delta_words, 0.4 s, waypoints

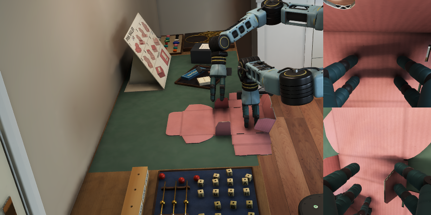R 137 774 1508, -14 86 -49, 11 50 86, 50, tips 18 -33 131, 19 33 131, -19 34 131, -19 -33 131. L 248 823 1396, -1 100 0, -10 0 -100, 55, tips 18 36 131, 19 -36 131, -19 -36 131, -19 35 131. Base. Camera 1640, -5 46 88, 99 11 0

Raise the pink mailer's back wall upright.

R left 36 down 1 away 38 tipnear 17 ccw 5 tipright 2 close 20t500509500i500491500m500486500r500510500 L left 1 down 10 tipnear 1 open 8t500499501i500491501m500501500r500501501 B500500500
